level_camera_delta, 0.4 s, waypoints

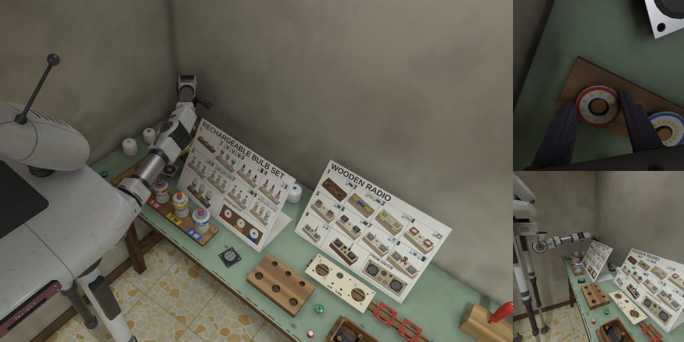R -204 1164 1291, 1 100 -1, 4 -1 -100, 42. Base. Camera 1199, 5 74 67, 100 -7 0

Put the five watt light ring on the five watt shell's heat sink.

R495425477500504500490 B500500500
